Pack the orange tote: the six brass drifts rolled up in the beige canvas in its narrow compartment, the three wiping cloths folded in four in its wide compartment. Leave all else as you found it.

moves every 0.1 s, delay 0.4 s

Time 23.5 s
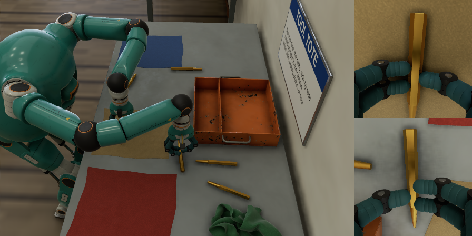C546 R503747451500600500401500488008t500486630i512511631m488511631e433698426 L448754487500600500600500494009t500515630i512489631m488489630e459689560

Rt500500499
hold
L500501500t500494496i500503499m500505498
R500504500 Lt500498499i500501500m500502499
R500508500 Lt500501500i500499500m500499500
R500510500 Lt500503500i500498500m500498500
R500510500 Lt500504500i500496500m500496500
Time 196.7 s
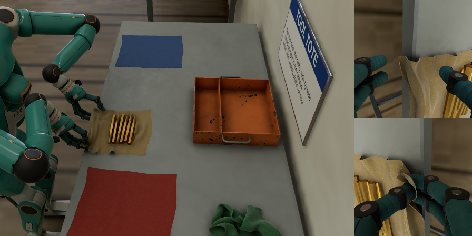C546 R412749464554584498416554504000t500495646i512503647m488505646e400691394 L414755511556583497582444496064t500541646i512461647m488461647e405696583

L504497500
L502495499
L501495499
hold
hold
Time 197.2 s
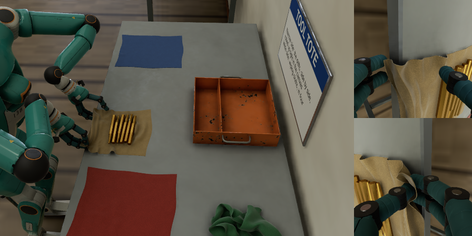C546 R412749464554584498416554504000t500495646i512503647m488505646e400691394 L418754512560580498580440496064t500541646i512461647m488461647e405696583

L496502500500500502500
L493503500500500504500
L491504500500500505500e501499499
L490505500500500506500e501498499
L490506500500500507500
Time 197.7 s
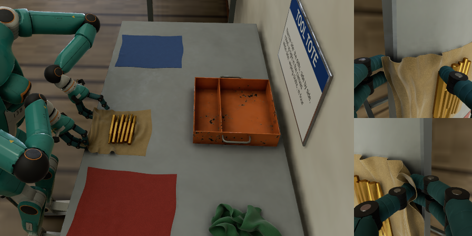C546 R412749464554584498416554504000t500495646i512503647m488505646e400691394 L418753511560580497580440496064t500541646i512461647m488461647e405695583

L492505501500500507500
L495505501501500506500
L497505500
L498503499500500501500
L499502500
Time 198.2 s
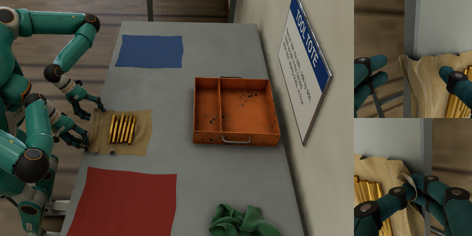C546 R412749464554584498416554504000t500495646i512503647m488505646e400691394 L413756511551586498586449496064t500541646i512461647m488461647e406695583

L498501500t500499500
L497501500
L495501500
L493500501
L493500501t500498500
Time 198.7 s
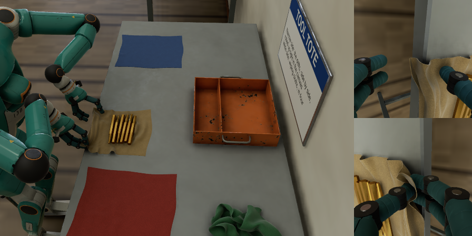C546 R412749464554584498416554504000t500495646i512503647m488505646e400691394 L412757511547588498588453496064t500542646i512461647m488461647e405695583

L493501500
L494501500
L496500500t500497500
hold
hold
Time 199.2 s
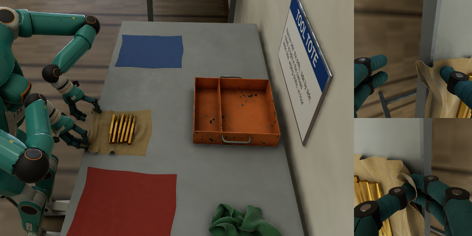C546 R412749464554584498416554504000t500495646i512503647m488505646e400692394 L409757512548588498588452496065t500542646i512461647m488461647e405696583

hold
L501498501
L503495502
L504493501500500499500
L505493500500500496500t500501500
L507496500499500494500
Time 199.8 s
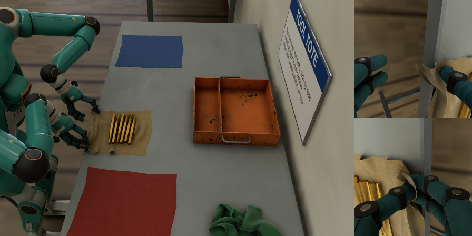C546 R412749464554584498416554504000t500495646i512503647m488505646e400691394 L407757512547588498588452496064t500542646i512461647m488461647e405697582

L508500500499500494500
L509502500500500494500
L511502499500500494500
L512502499500500495500e501498499
L511502500500500496500e501497499
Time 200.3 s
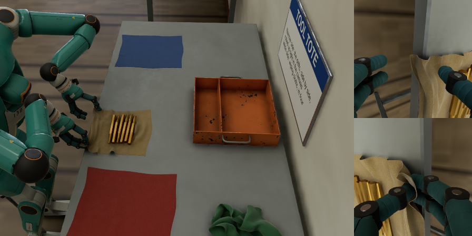C546 R412749464554584498416554504000t500495646i512503647m488505646e400691394 L410754512552585497585448496063t500540646i512461647m488461647e405696583

L510501500
L509500500500500499500
L507498499
L505498499
L503497500
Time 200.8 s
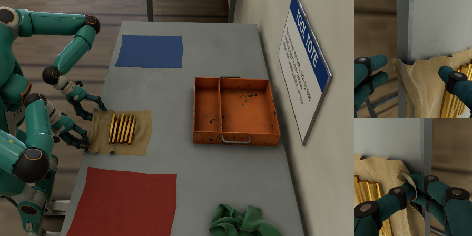C546 R412749464554584498416554504000t500495646i512503647m488505646e400691394 L416755512560580497580440496063t500541646i512461647m488461647e405696583

L501497501
hold
hold
hold
R497499500500500502500
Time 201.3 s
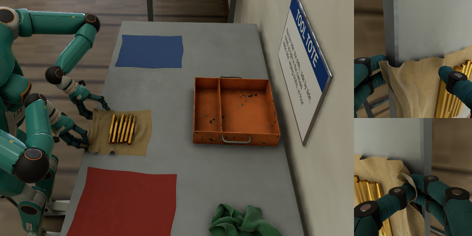C546 R412749464554584498416554504000t500495646i512503647m488505646e400691394 L419754512560580497580440496063t500541646i512461647m488461647e405695583

R494499500500500505500
R493498500500500507500
R493498500500500507500
R492498499500500507500
R492499500500500507500
R493499500500500507500
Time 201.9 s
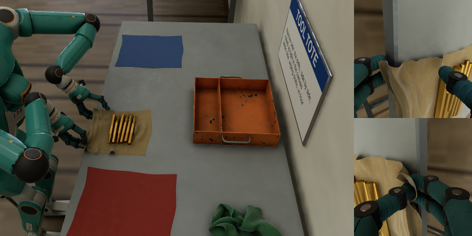C546 R410749464550586498414550504000t500495646i512503647m488505646e400691394 L419754512560580497580440496063t500541646i512461647m488461647e405694583

R494499500500500506500
R496499499
hold
hold
R499500500
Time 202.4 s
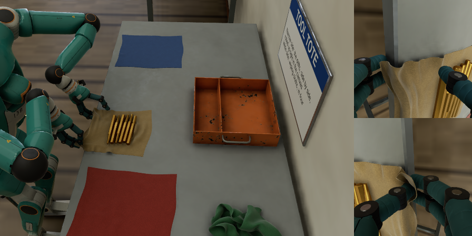C546 R407748464539592498408539504000t500495646i512503647m488504646e400689393 L419754512560580497580440496063t500541646i512461647m488461647e405694583

hold
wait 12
L500498500
L499497500
L498497500
L497497500
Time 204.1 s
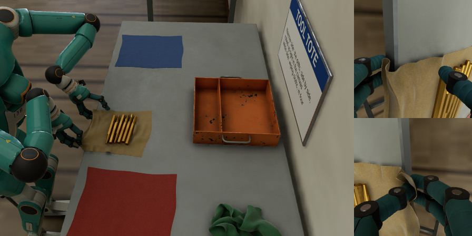C546 R406748464538593498408538504000t500495646i512503647m488504646e400689393 L419754512560580497580440496063t500541646i512461647m488461647e405694583

L496497499500500501500
L496498499500500502500
L496499500500500502500
L496499501500500502500
L497499501500500502500
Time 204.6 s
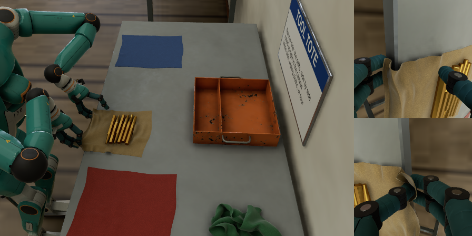C546 R406748464538593498408538504000t500495646i512503647m488504646e400689393 L418753512560580497580440496063t500541646i512461647m488461647e406694583

L498499500
hold
hold
hold
hold
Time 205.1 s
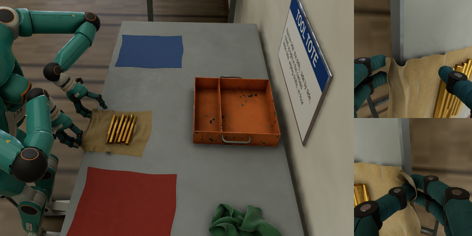C546 R406748464538593498408538504000t500495646i512503647m488504646e400689393 L416752512557582497582443496063t500541646i512461647m488461647e406693584

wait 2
L499502500
L499504500
L500506500
L501506500
L502505500500500499500
L504504500500500498500
L505502499500500497500
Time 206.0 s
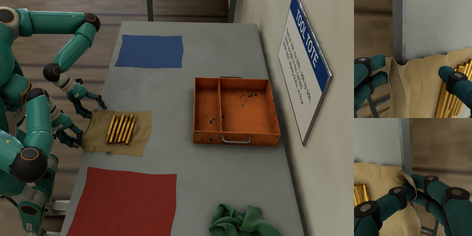C546 R406748464538593498408538504000t500495646i512503647m488504646e400689393 L416753512557582497582443496063t500541646i512461647m488461647e406694583

L505500499
L504498500500500498500
L503497500
L502498500
L501498500
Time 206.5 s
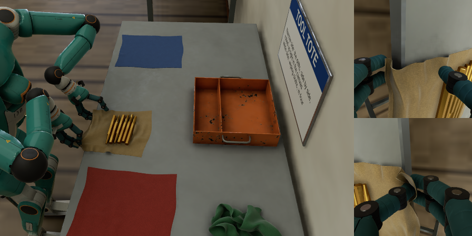C546 R406748464538593498408538504000t500495646i512503647m488504646e400689393 L418755512559580497580440496063t500541646i512461647m488461647e405696583

hold
hold
hold
hold
hold
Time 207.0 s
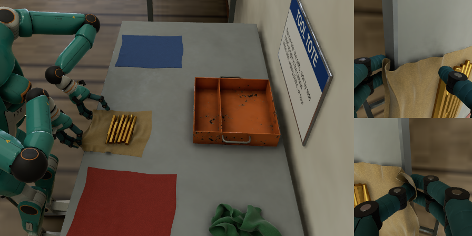C546 R406748464538593498408538504000t500495646i512503647m488504646e400689393 L419754512561580497579439496063t500541646i512461647m488461647e405695583

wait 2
L499498500
L499497500e502495499
L499495500
L498494500
L498494500
L498493500
L498493500
L498494500
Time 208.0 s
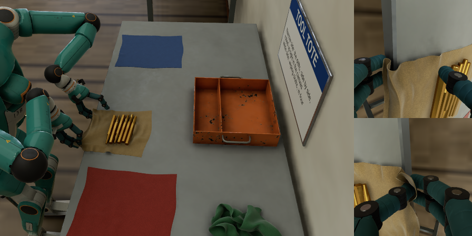C546 R406748464538593498408538504000t500495646i512503647m488504646e400689393 L419753512561580497579439496063t500541646i512461647m488461647e406694583

L498496500
L498497500
L499498500
hold
hold
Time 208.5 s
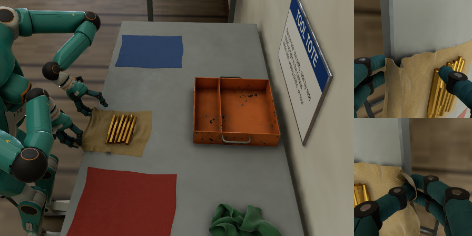C546 R406748464538593498408538504000t500495646i512503647m488504646e400689393 L418749512561580497579439496063t500541646i512461647m488461647e406692583

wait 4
L500498500
L500497500
L500495500
L500494500
L501494500
